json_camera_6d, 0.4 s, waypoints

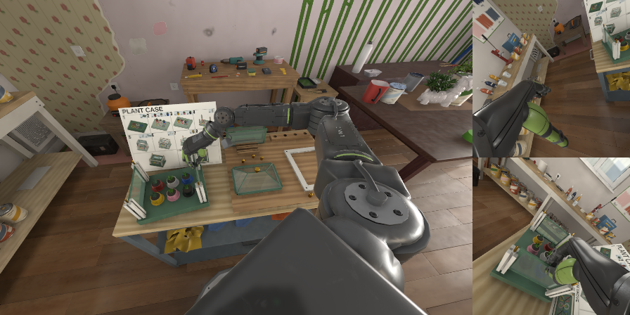R -158 26 605, -15 71 69, -95 9 -30, 0, tips 15 42 124, 24 53 126, 6 54 125, -10 43 56, -22 42 51. L -493 295 110, 0 67 74, 63 58 -53, 96, tips 15 12 123, 21 -106 124, 4 -106 125, -13 -107 122, -28 -104 102. Base. Head -39 48. Camera 625, 0 -67 -74
{"right": {"position": [-0.158, 0.026, 0.605], "rotation": [0.278, 0.701, -0.657, -0.949, 0.093, -0.303], "gripper": 0.000, "thumb": [0.015, 0.042, 0.124], "index": [0.024, 0.053, 0.126], "middle": [0.006, 0.054, 0.125], "ring": [-0.010, 0.043, 0.056], "little": [-0.022, 0.042, 0.051]}, "left": {"position": [-0.493, 0.295, 0.110], "rotation": [0.780, -0.463, 0.421, 0.626, 0.576, -0.526], "gripper": 0.096, "thumb": [0.015, 0.012, 0.123], "index": [0.021, -0.106, 0.124], "middle": [0.004, -0.106, 0.125], "ring": [-0.013, -0.107, 0.122], "little": [-0.028, -0.104, 0.102]}, "base": [0.000, 0.000, 0.000], "head": [-0.676, 0.831]}

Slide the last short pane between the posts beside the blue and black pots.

{"right": {"position": [-0.158, 0.040, 0.622], "rotation": [0.278, 0.703, -0.655, -0.949, 0.092, -0.303], "gripper": 0.001, "thumb": [0.025, 0.092, 0.085], "index": [0.016, 0.023, 0.107], "middle": [0.004, 0.028, 0.107], "ring": [-0.010, 0.043, 0.056], "little": [-0.021, 0.041, 0.051]}, "left": {"position": [-0.493, 0.295, 0.110], "rotation": [0.780, -0.462, 0.421, 0.626, 0.576, -0.526], "gripper": 0.096, "thumb": [0.015, 0.012, 0.123], "index": [0.021, -0.106, 0.124], "middle": [0.004, -0.106, 0.125], "ring": [-0.013, -0.107, 0.122], "little": [-0.028, -0.104, 0.102]}, "base": [0.000, 0.000, 0.000], "head": [-0.676, 0.831]}
